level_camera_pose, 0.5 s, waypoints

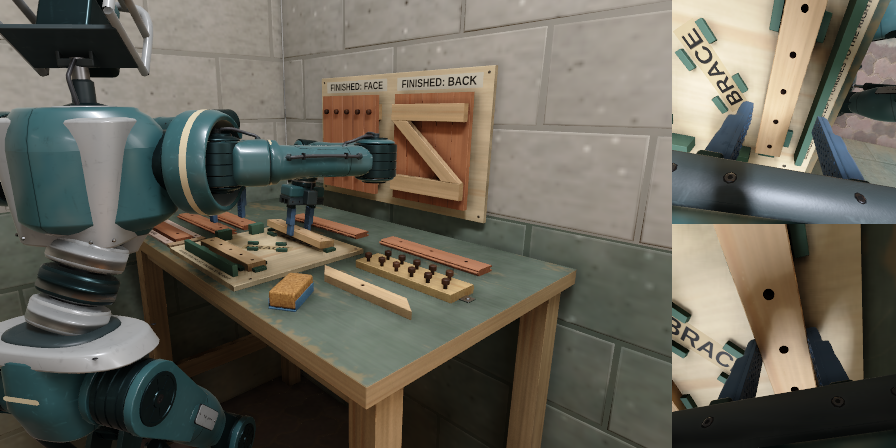R -102 322 1149, -12 99 -6, 75 13 65, 45. L -255 246 1017, -1 100 1, -75 0 -66, 61. Base. Camera 361, 0 26 97, 100 1 0
R475580537488599494575513565045 L436561504499600501425500434061 B500500500

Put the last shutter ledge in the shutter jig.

R475581537487599492575515564035
